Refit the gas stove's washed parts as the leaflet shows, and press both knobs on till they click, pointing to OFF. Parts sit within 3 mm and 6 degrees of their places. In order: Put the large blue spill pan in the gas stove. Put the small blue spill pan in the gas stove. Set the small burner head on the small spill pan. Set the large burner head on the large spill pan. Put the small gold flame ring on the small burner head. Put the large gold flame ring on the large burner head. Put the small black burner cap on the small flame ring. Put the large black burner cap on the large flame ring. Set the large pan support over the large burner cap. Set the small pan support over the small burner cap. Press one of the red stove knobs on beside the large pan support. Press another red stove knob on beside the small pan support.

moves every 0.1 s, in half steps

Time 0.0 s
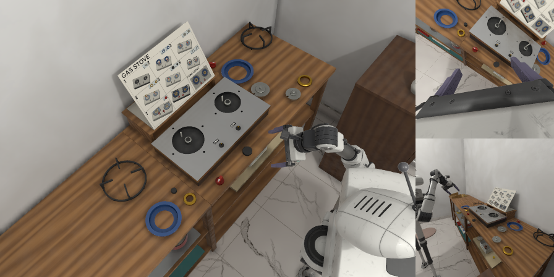C558 R547777409439574529499462593110e633809399

hold
R500496500
R500484500e500484500
R500468500e500468500
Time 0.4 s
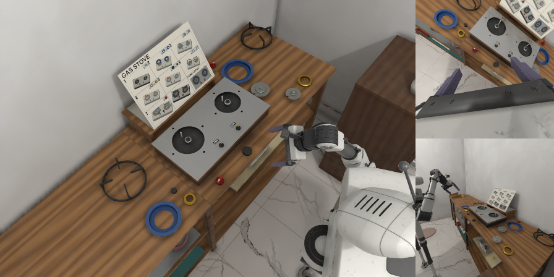C558 R547775409439574529499462593110e633808399

R500454500e499454502
R500448500e499450502
R500450500e500450500
R500456500e500456500
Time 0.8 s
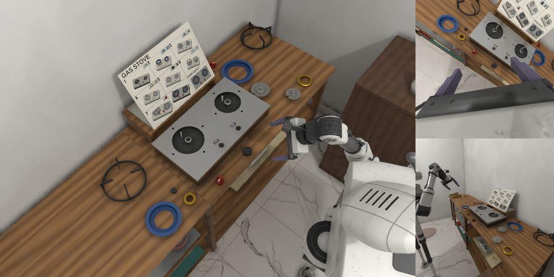C558 R547763409439574529499462593110e633797400

R500458500e500458500
R500460500e500460500
R500460500e500460500
R500462500e500462500
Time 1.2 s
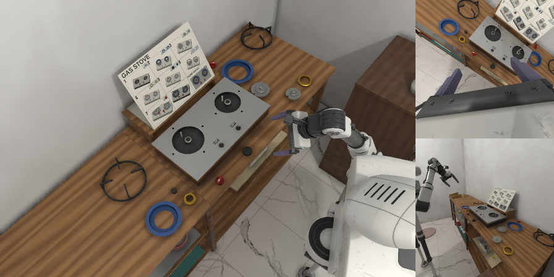C558 R547754409439574529499462593110e632788400

R500470500e503468500
R500486500
hold
hold
